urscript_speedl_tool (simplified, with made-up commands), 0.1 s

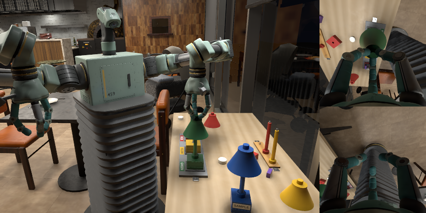R -359 261 596, 0 100 0, -67 0 74, 33, tips 0 -25 147, 21 13 147, -21 12 147. L 132 315 820, -1 100 -2, -83 -2 -55, 13, tips 0 16 146, 13 -7 146, -12 -6 146. Base. Camera 559, -1 32 95, 100 3 0

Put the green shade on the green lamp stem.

right: speedl(in_tool([-0.007, -0.019, 0.007, 0.00, 0.00, 0.00]), a=5)
right: rq_move(195)
right: set_thumb([0.000, 0.000, 0.000])
right: set_index([0.000, 0.000, 0.000])
right: set_middle([0.000, 0.000, 0.000])
left: speedl(in_tool([0.000, 0.000, 0.000, 0.00, 0.00, 0.00]), a=5)
left: rq_move(225)
left: set_thumb([0.000, 0.016, 0.002])
left: set_index([0.013, -0.012, 0.003])
left: set_middle([-0.010, -0.011, 0.003])
set_base([0.000, 0.000, 0.00])
